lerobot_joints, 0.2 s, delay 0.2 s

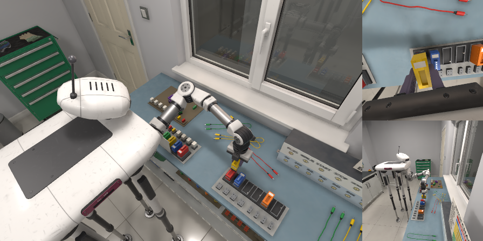R joints -5 109 91 109 71 83 -107, 534 -358 165, 0 1 -100, 8 -100 -1, 29. Torso joints 592. Base. Camera 6 -587 1127, 43 51 -75, 67 -73 -10
{"j1.pos": -5.4, "j2.pos": 109.5, "j3.pos": 90.8, "j4.pos": 109.4, "j5.pos": 71.4, "j6.pos": 83.4, "j7.pos": -107.1, "grip.pos": 27, "t1.pos": 591.9, "forward.pos": 0.0, "left.pos": 0.0, "turn_left.pos": 0.0}

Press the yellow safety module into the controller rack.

{"j1.pos": 9.4, "j2.pos": 106.4, "j3.pos": 95.2, "j4.pos": 97.9, "j5.pos": 74.5, "j6.pos": 83.0, "j7.pos": -105.0, "grip.pos": 0, "t1.pos": 592.3, "forward.pos": 0.0, "left.pos": 0.1, "turn_left.pos": 0.0}
